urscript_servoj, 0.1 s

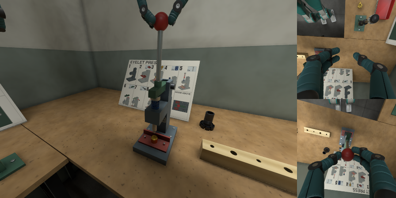R joints 132 37 -81 84 116 -93 -14, 453 38 359, 0 0 -100, -1 100 0, 24, tips 0 -20 145, 12 20 146, -12 23 146. L joints 88 107 -43 128 118 -98 -55, 337 328 338, 1 -2 -100, 25 97 -2, 33, tips 0 25 145, 12 -24 147, -12 -25 147. Torso joints 432. Base. Head 11 23. Camera 193 18 282, 90 17 -39, 19 -98 0
servoj([2.3118, 0.6373, -1.4099, 1.4648, 2.0174, -1.6150, -0.2488]) # right
rq_move(207) # right
set_thumb([0.000, -0.020, 0.145]) # right
set_index([0.012, 0.020, 0.146]) # right
set_middle([-0.012, 0.023, 0.146]) # right
servoj([1.5412, 1.8639, -0.7472, 2.2300, 2.0662, -1.7032, -0.9577]) # left
rq_move(189) # left
set_thumb([0.000, 0.025, 0.145]) # left
set_index([0.012, -0.024, 0.147]) # left
set_middle([-0.012, -0.025, 0.147]) # left
set_torso([0.432])
set_base([0.000, 0.000, 0.0000])
set_head([0.1910, 0.4009])

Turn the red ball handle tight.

servoj([2.3471, 0.6424, -1.4697, 1.4677, 2.0566, -1.5740, 0.1957]) # right
rq_move(236) # right
set_thumb([0.000, 0.002, 0.135]) # right
set_index([0.012, 0.003, 0.140]) # right
set_middle([-0.012, 0.004, 0.140]) # right
servoj([1.5383, 1.8613, -0.7498, 2.2299, 2.0631, -1.7013, -0.9573]) # left
rq_move(188) # left
set_thumb([0.000, 0.026, 0.145]) # left
set_index([0.012, -0.024, 0.146]) # left
set_torso([0.433])
set_base([0.000, 0.000, 0.0001])
